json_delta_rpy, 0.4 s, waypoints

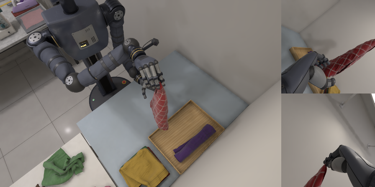R 677 114 1301, 86 -9 -50, 50 -5 87, 0, tips 13 50 123, 23 53 127, 1 51 127, -13 47 122, -27 49 109. L 571 135 1006, 83 -56 9, -56 -83 -4, 46, tips 15 -17 125, 21 -78 125, 4 -79 125, -13 -78 121, -28 -80 109. Base. Camera 936 -92 1835, -44 20 -88, 54 84 -8

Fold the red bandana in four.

{"right": {"position": {"x": -0.2, "y": 0.0, "z": 0.4}, "thumb": {"thumb_x": 6.5, "thumb_y": 32.9, "thumb_z": -19.5}, "index": {"index_x": -4.5, "index_y": -25.3, "index_z": -12.3}, "middle": {"middle_x": 4.2, "middle_y": -13.2, "middle_z": -7.1}, "little": {"little_x": 0.1, "little_y": 0.1, "little_z": 0.0}}, "left": {"position": {"x": 33.1, "y": -19.7, "z": 0.2}, "rotation": {"roll": -0.1, "pitch": 0.5, "yaw": 0.9}, "grip": 0.46, "thumb": {"thumb_x": 0.1, "thumb_y": 0.0, "thumb_z": -0.1}, "index": {"index_x": 0.0, "index_y": 1.3, "index_z": 0.0}, "middle": {"middle_x": 0.0, "middle_y": 1.7, "middle_z": 0.0}, "ring": {"ring_x": 0.0, "ring_y": -0.4, "ring_z": 0.0}, "little": {"little_x": 0.0, "little_y": -0.5, "little_z": -0.1}}, "base": {"forward": 0.2, "left": 0.0, "turn_left": 0.0}}
